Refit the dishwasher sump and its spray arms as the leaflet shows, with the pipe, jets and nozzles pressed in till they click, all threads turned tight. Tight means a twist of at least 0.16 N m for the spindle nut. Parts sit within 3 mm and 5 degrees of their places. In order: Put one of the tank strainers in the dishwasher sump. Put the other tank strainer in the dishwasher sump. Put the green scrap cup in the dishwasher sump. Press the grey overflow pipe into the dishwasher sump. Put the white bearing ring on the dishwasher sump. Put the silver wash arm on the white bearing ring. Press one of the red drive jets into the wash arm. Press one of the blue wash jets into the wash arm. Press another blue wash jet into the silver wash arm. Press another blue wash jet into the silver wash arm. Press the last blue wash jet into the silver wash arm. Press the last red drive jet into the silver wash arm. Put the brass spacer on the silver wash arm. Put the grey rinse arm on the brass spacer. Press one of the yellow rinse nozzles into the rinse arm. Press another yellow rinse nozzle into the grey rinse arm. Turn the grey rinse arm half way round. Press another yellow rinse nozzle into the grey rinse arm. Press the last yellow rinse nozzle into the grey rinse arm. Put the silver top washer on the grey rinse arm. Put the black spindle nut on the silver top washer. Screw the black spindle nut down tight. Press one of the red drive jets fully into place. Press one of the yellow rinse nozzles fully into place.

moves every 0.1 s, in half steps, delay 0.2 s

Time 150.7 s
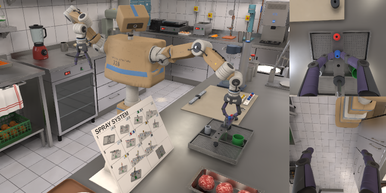C523 R399621658500600500583500444126t500426646i500574647e375546709 L622666561507599515583503445012t500513645i500485646e581578596

L496498500
L496498498
L498498499497500501500
L500498504486500507500
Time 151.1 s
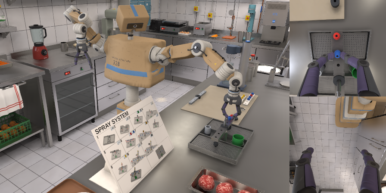C523 R399622658500600500583500444126t500426646i500574647e375546709 L622666560507599515583503445012t500513645i500485646e580578595

L502496510476500516500
L503498512470500520500
L504498511470500520500
L504500511470500520500
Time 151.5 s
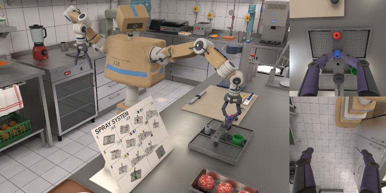C523 R399622658500600500583500444126t500426646i500574647e375546709 L622666561502600506583502445012t500513645i500485646e585576601

L502500510472502519500
L501502509482500512500
L498502504493500506500
hold
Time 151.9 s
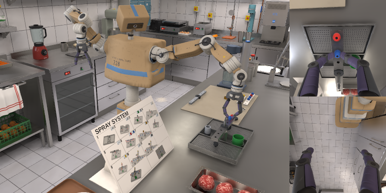C523 R399621658500600500583500444126t500426646i500574647e375546709 L623666562488598485583502444012t500513645i500485646e595577616

hold
hold
hold
hold
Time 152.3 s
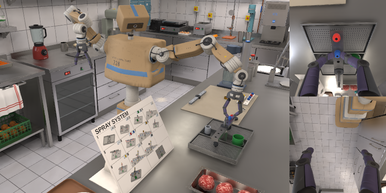C523 R399622658500600500583500444126t500426646i500574647e375546709 L623666562485597482583502444012t500513645i500485646e597577618

L497502503502500501500
L497504503
L497508501
L497512501
L497512501
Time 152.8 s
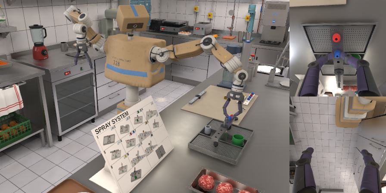C523 R399621658500600500583500444126t500426646i500574647e375546709 L623666562485597483583503444012t500513645i500485646e596578618

L497514501
L496516500
hold
L497508501
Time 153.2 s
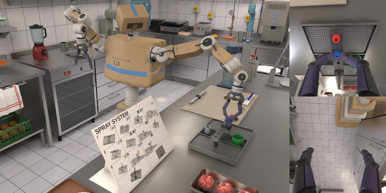C523 R399622658500600500583500444126t500426646i500574647e375546709 L623668562485597483583503444012t500513645i500485646e597579617

hold
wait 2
L498498499
L500490500503500499500
L502488496508500492500
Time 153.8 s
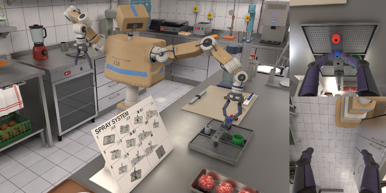C523 R399622658500600500583500444126t500426646i500574647e375546709 L623668562485597483583503444012t500513645i500485646e597579617

L500488496513500486500
L496490498510500487500
hold
hold
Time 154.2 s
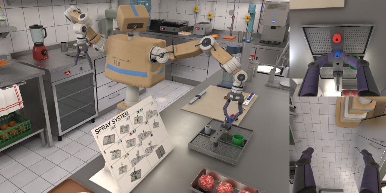C523 R399621658500600500583500444126t500426646i500574647e375546709 L624667561491599489583501444012t500513645i500485646e594577614

hold
hold
hold
Lt500486494i500523490
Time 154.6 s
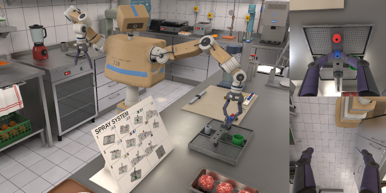C523 R399621658500600500583500444126t500426646i500574647e375546709 L623666561492599490583501444012t500513645i500485646e593576613

Lt500499500i500503500
Lt500502500i500498500
Lt500503500i500496500
Lt500507499i500493499
Lt500508500i500493500
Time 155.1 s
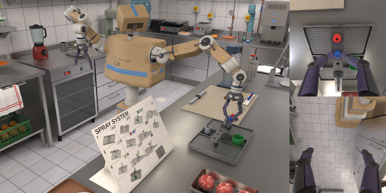C523 R399621658500600500583500444126t500426646i500574647e375546709 L623666561492599490583501444016t500516646i500483646e593576613

hold
Li500498501
hold
hold
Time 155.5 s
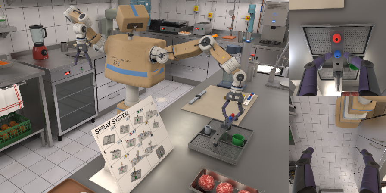C523 R399621658500600500583500444126t500426646i500574647e375546709 L623666561492599490583501444031t500524645i500476646e593576613

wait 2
L498486504
L500466504
L510454522500510500500
L531454559501530498500
L550470591502548496500
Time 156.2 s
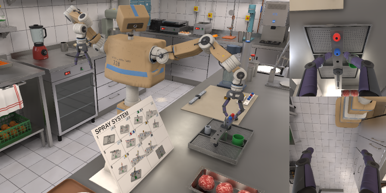C523 R399621658500600500583500444126t500426646i500574647e375546709 L624662561492599489583500444031t500524645i500477647e593575613

L561488611503558497500
L561516607503554499500
L549552584501544498500
L529570554501528498500
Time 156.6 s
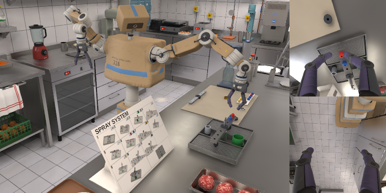C523 R399621658500600500583500444126t500426646i500574647e375546709 L635658581491599494558500419031t500524645i500477647e594569620

L512562527501514498500
L502538510501504498500
hold
L498500504
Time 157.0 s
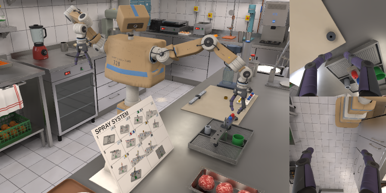C523 R399621658500600500583500444126t500426646i500574647e375546709 L640671590491599496543500410031t500524645i500477647e598576623

hold
hold
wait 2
L499498502
hold
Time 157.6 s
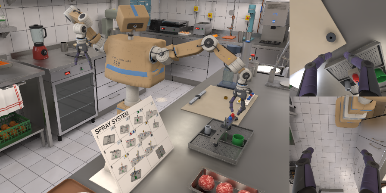C523 R399621658500600500583500444126t500426646i500574647e375546709 L640672590491600496543500410031t500524645i500477647e599577623

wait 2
B499500500
B492500500
B482500500
L503496508 B472500500
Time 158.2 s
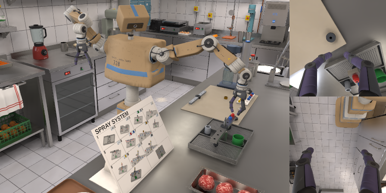C523 R399622658500600500583500444126t500426646i500574647e375546709 L640673590491600496543500410031t500524645i500477647e599577623

B463500500
B454501499
B446501499
B439500500
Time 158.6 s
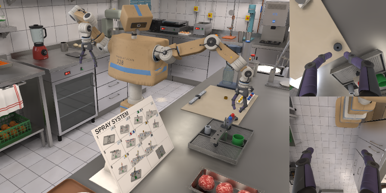C523 R407621669500600500583500444126t500426646i500574647e381545719 L648672601491600496543500410031t500524645i500477647e605577633

B435500500
B431501500
B431501500
B428500500
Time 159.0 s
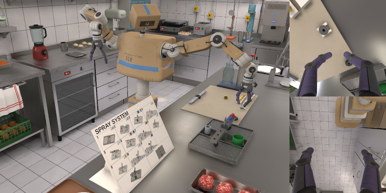C523 R422621691500600500583500444126t500426646i500574647e395546739 L663672622491600496543500410031t500524645i500477647e619577653

B430500499
B432501499
B438501500
B443500500
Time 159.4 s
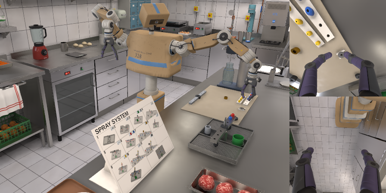C523 R438621715500600500583500444126t500426646i500574647e412546763 L679672646491600496542500409031t500524645i500477647e635577677

B451500500
B458500500
B467500500
B478500499
